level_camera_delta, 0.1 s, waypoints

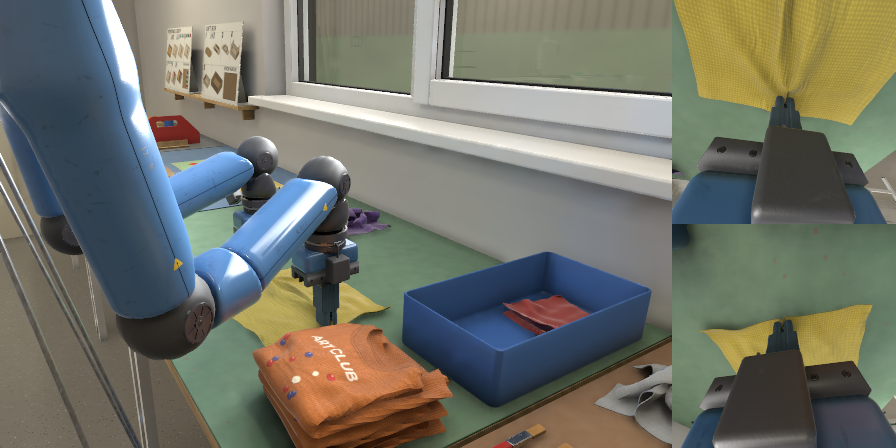R -15 413 767, 1 100 1, -84 2 -55, 2. L -138 415 953, 1 100 1, -84 1 -55, 2. Base. Camera 1209, 0 32 95, 100 0 0

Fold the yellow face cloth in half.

R500490500503499495499 L500485500500500501499 B500500500
